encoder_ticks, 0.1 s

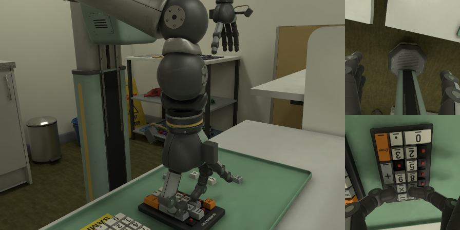R joints 84 51 -108 59 -67 12 17, 582 -487 34, 1 7 -100, 13 99 7, 18, tips 0 -19 130, 23 102 129, 0 17 131, -23 103 129. L joints 127 27 -110 128 -68 24 -81, 400 95 276, 0 0 -100, 0 -100 0, 126, tips 0 76 145, 23 -74 147, 0 -74 147, -23 -74 147. Torso joints 705. Base. Camera 799 -882 327, -51 81 -27, 85 53 -2
3001,2634,821,2717,1288,2181,2245,18,0,-19,130,23,102,129,0,17,131,-23,103,129,3489,2359,792,3499,1272,2321,1126,126,0,76,145,23,-74,147,0,-74,147,-23,-74,147,705,0,0,2048

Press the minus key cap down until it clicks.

3004,2628,847,2772,1272,2145,2317,20,0,-20,130,23,103,130,0,17,131,-23,103,129,3490,2361,793,3501,1272,2321,1127,126,0,76,145,23,-74,147,0,-74,147,-23,-74,147,705,0,0,2048
